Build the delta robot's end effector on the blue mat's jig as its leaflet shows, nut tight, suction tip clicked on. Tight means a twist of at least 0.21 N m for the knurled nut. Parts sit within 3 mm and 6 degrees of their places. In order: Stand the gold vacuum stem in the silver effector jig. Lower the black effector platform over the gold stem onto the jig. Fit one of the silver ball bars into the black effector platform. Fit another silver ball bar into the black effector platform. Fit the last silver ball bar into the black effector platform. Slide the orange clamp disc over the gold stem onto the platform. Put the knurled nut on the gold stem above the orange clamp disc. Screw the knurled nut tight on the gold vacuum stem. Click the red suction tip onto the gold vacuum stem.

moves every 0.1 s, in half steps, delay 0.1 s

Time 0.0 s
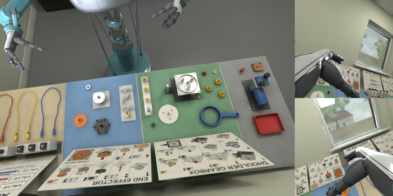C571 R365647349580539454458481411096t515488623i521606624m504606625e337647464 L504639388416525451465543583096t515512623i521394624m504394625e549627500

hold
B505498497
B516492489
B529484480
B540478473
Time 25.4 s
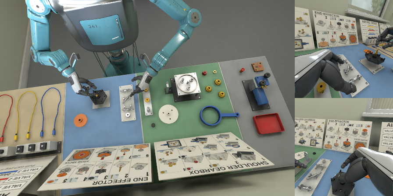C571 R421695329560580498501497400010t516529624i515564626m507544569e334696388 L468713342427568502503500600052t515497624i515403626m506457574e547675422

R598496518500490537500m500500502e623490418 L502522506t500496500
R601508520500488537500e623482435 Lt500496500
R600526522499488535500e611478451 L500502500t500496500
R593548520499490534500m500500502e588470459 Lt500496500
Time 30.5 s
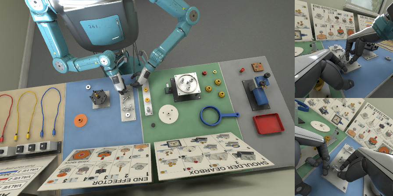C571 R455723341517598503516500401000t515535624i516556626m506543574e372695371 L465724354427568502503500600022t515486624i516441626m506457575e546679432

Rt500504498i501494497m500500499 Li501507499
Rt500506498i501493497m501500497 Lt500492500i501506498m500500499
Rt501507498i501495498 Lt500497500i500501500
Ri500498498m500500497 L500496500t500492500i500501500
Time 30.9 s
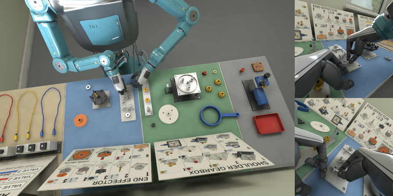C571 R455722341517598503516500401000t515537624i517550625m506543573e372695371 L465724353427568502503500600017t515485624i517449625m506457575e546679432

Rt501509498i501494498m500500497 L499490498t500493500
R501496502m500500497 L506482486t500493500
R501482502m500500497 L514476469t500493500
R500472500i501496498m500500497e504490486 L519472457t500493500
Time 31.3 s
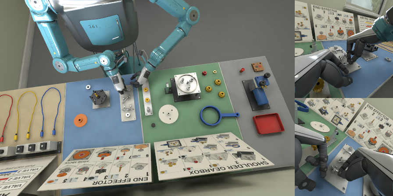C571 R455722341517598503516500401000t515538624i517548625m506544569e372695371 L465722352427568502503500600008t515476624i517450625m506457574e547678431

R500468500t501509498m500501498 L518470453t500494500
R500478500 L514478467t500494500
Rt500508498 Lt500494500
Rt500507499i500498500m500500501 Lt500494500
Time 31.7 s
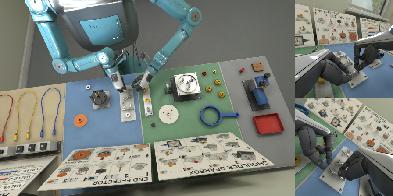C571 R455717341517598503516500401000t515538625i517548625m506544566e373693369 L469716344427568502503500600001t516469624i517450625m506457574e548675426

Rt500506499i500499500m500499503 L500500500t500494500
Rt501505499i499500500m500499504 Lt500494500
Rt501506498i501496498 Lt500494500
Ri501495498m500500501 Lt500494500
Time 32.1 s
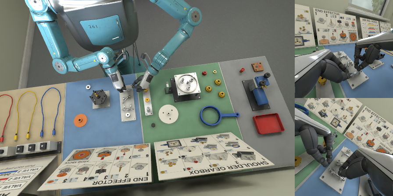C571 R455716341517598503516500401000t515540625i517551626m506543569e373693369 L469716344427568502503500600000t516463625i517449625m506457574e548675425

Rm500500499 Lt500495498i501505498
R499496498t500504499i500496499 Lt500495498i501505498m500500497
R500484494t500498499i500501500m500500501
R503474487t500491500i499509501m500500504 Lm500500497
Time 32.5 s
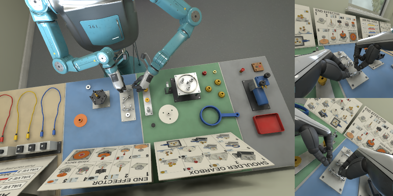C571 R455716341517598503516500401000t515541624i517552626m506543569e374693369 L469716344427568502503500600000t515460625i517449625m506457573e548675425

R505470482t501488500i499514500m500500505 Lm500500497
R505476482t500490500i498512500
R503496489t500494500i499507499
R501514496 Lt500496498i501504499m500500499
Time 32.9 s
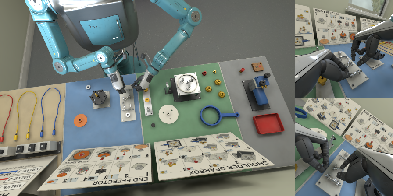C571 R456711338517598503516500401007t515531624i516563626m506543574e376691366 L469716344427568502503500600000t515460625i517449625m506456569e548675425

R500514500
hold
Lt500497499
hold
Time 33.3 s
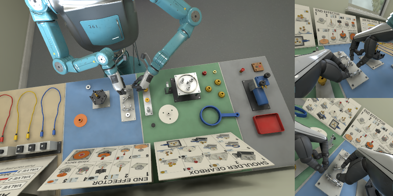C571 R456712337517598503516500401011t515529624i515565625m506543574e375691367 L469716344427568502503500600000t515461624i517449625m506456568e548675425

Li500503499
L494506500
R498502501 L485516498
R496508507t500501500 L481520497
R492518517 L481520499500502500500
R493530519 L487518499
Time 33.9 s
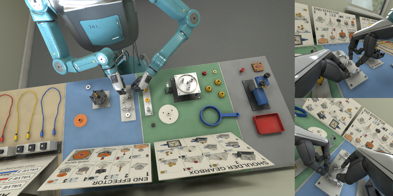C571 R456713338517598503516500401011t515529624i515565625m506543574e375692367 L466718343427568502503500600000t515461624i517449625m506456568e546678425

R496536516 L494518500
R498536509 L500518500
R501532504e491504507 L502518501
R502522501t500504500i500497500 L500512500
